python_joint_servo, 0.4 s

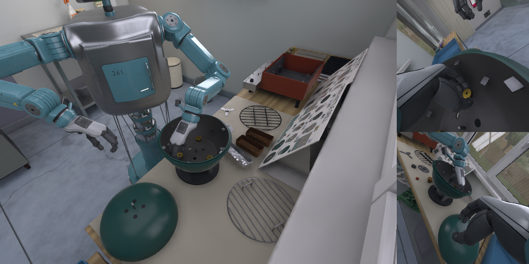R joints 105 54 -108 113 88 -35 3, 479 -139 1003, 6 8 -99, 54 84 10, 33, tips 15 23 124, 23 71 125, 7 71 125. L joints 51 32 -49 96 59 -65 -5, 522 100 909, -1 -6 -100, -63 77 -4, 26, tips 16 -28 124, 25 -68 125, 6 -69 124. Torso joints 325. Base. Camera 1033 8 1492, -69 23 -68, 36 93 -5
right.servo_j([1.834, 0.942, -1.891, 1.979, 1.544, -0.608, 0.044])
right.gripper.move(0.033)
right.move_thumb(0.015, 0.023, 0.124)
right.move_index(0.023, 0.071, 0.125)
right.move_middle(0.007, 0.071, 0.125)
left.servo_j([0.895, 0.557, -0.856, 1.682, 1.027, -1.141, -0.080])
left.gripper.move(0.026)
left.move_thumb(0.016, -0.028, 0.124)
left.move_index(0.025, -0.068, 0.125)
left.move_middle(0.006, -0.069, 0.124)
torso.move(0.325)
base.move(0.000, 0.000, 0.000)

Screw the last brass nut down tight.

right.servo_j([1.835, 0.941, -1.891, 1.979, 1.542, -0.609, 0.045])
left.servo_j([0.788, 0.380, -0.849, 1.830, 0.309, -1.526, 0.915])
left.gripper.move(0.021)
left.move_thumb(0.015, -0.028, 0.124)
left.move_index(0.024, -0.065, 0.125)
left.move_middle(0.006, -0.065, 0.125)
